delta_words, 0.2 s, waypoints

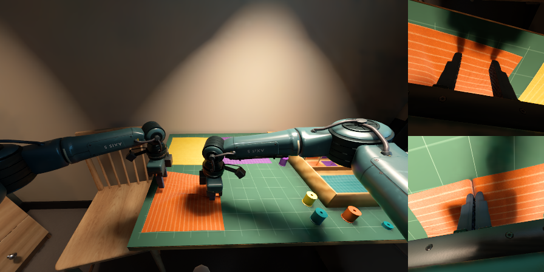R 29 442 312, 0 100 -1, 4 -1 -100, 2. L -161 421 369, -1 100 -2, -3 2 100, 44. Base. Head -1 31. Camera 1255, 0 52 86, 100 0 0

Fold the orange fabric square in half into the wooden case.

R right 1 down 3 near 1 tipnear 1 close 2 L right 1 down 4 near 38 tipnear 1 B500499500
